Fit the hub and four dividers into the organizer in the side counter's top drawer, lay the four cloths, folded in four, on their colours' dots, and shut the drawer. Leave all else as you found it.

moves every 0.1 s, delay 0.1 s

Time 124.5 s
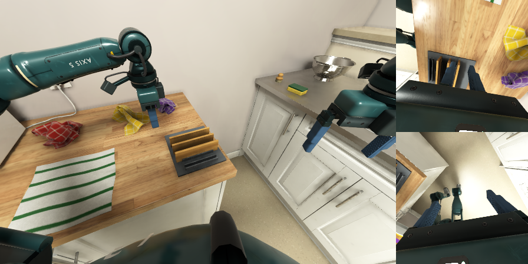C542 R576562302500600500599500486110e630526254 L468574342501600500463500593030e402531307 E508542

L540511493
L544512492
L544512492
L542515492
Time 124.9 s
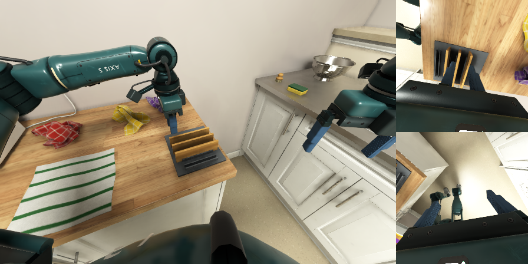C542 R576562302500600500599500486110e630526254 L484579340500600500463500593030e413532313 E508542

L538519491
L529517493
L519513494
L510507497
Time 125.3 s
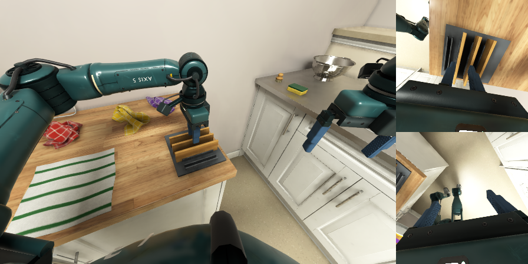C542 R576562302500600500599500486110e629526254 L499586336500600499463500593030e426534318 E508542

hold
hold
hold
L499504500
L499510500
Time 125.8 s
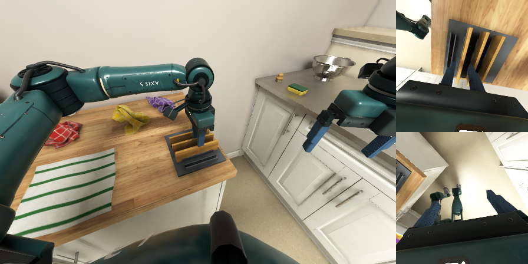C542 R576562302500600500599500486110e630526254 L502588335500600500463500593030e428535318 E508542

L500516500500499500500
L500519500500499500497
L500520500e499507500
L500519500e499506500
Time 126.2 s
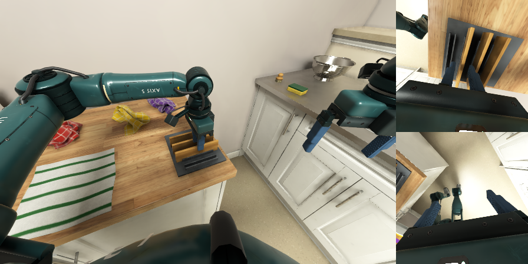C542 R576562302500600500599500486110e630526254 L502594335500600500462500593027e428538318 E508542

L500515500
L500511500
L500506500
hold
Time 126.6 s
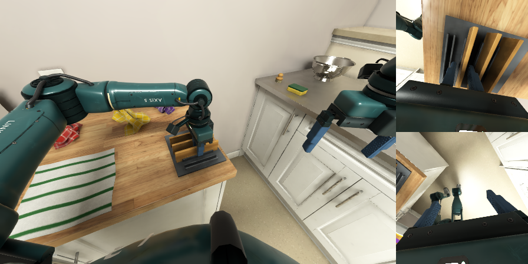C542 R576563302500600500599500486110e630526254 L502600335500600500462500593027e428541318 E508542

hold
L500500500501500500473
hold
L500500500500500500500
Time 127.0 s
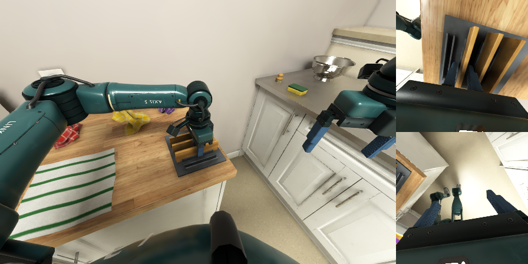C542 R576563302500600500599500486110e630526254 L502601335500600500462500593014e428541318 E508542

hold
hold
hold
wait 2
L500490500
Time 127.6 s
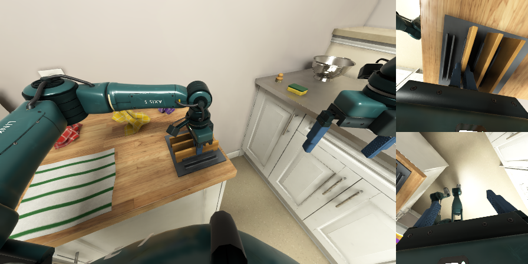C542 R576563302500600500599500486110e630526253 L502601335500600500462500593007e428541318 E508542

L500479500
L500466500
L499461501
L492463503500499500500
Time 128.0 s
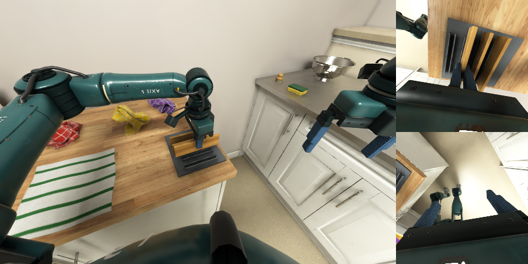C542 R576563302500600500599500486110e630526254 L502589335500600500462500593007e428535318 E508542

L482469505500497500500
L472476508500495500500
L465482510500494500500
L461486510500494501500
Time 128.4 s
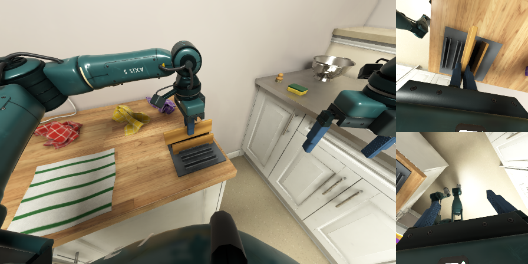C542 R576563302500600500599500486110e630526254 L491578338501600501457500590007e419531315 E508542

L459489507499493501500
L459493503499493500500
L457497501500493500500
L456499500500492501500
